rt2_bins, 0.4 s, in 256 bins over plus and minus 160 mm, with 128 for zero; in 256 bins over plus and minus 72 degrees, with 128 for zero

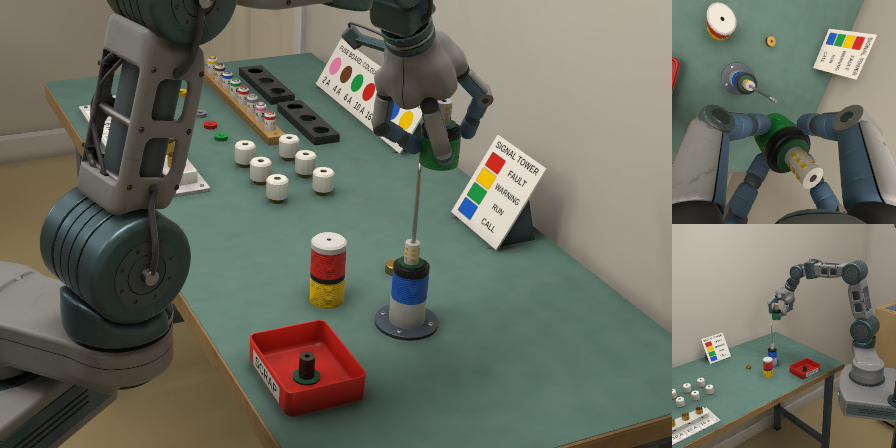R 538 -312 302, 46 -11 -88, 45 -82 34, 47, tips 0 -33 157, 32 0 157, 0 34 157, -34 0 157. Base. Camera -675 -787 852, 79 40 -47, 47 -88 5

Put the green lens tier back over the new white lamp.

0 141 149 119 128 128 134 203 128 128 128 128 128 128 128 128 128 128 128 128 128 128 128
